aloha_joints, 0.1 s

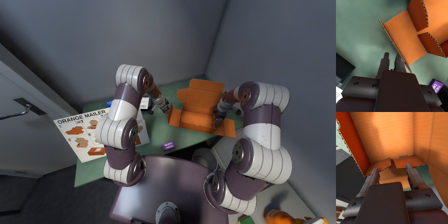R joints 5 24 33 84 0 36 -93, 482 -223 867, 5 -1 -100, 100 -3 5, 69. L joints -2 25 29 97 39 21 -78, 481 126 853, 20 -24 -95, -69 -72 3, 17. Torso joints 654. Base. Head 12 54. Camera 10 16 1520, 57 12 -81, 20 -98 0
[-0.030, 0.437, 0.513, 1.687, 0.689, 0.369, -1.358, 0.18, 0.081, 0.427, 0.568, 1.474, -0.006, 0.625, -1.621, 0.73, 0.654, 0.000, 0.000, 0.000, 0.202, 0.949]

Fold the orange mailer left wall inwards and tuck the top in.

[-0.024, 0.547, 0.510, 1.613, 0.755, 0.417, -1.272, 0.00, 0.083, 0.456, 0.572, 1.459, -0.002, 0.621, -1.627, 0.74, 0.653, 0.000, 0.000, 0.000, 0.201, 0.949]
